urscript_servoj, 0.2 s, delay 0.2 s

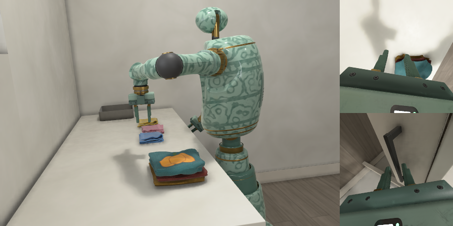R joints 36 71 -109 102 -35 -65 52, 318 -424 708, 79 -7 -60, 60 25 76, 28. L joints 107 73 -107 129 -123 100 -53, 368 316 980, 0 0 -100, -97 -23 0, 41. Torso joints 333. Base. Camera -66 1510 1282, 25 -94 -22, -97 -24 -6
servoj([0.6273, 1.2357, -1.9089, 1.7816, -0.6118, -1.1396, 0.9120]) # right
rq_move(190) # right
servoj([1.8735, 1.2814, -1.8601, 2.2429, -2.1406, 1.7421, -0.9188]) # left
rq_move(160) # left
set_torso([0.333])
set_base([0.000, 0.000, 0.0000])

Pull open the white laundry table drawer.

servoj([0.6340, 1.2140, -1.9018, 1.7454, -0.6112, -1.1164, 0.9117]) # right
set_base([0.000, 0.000, -0.0002])
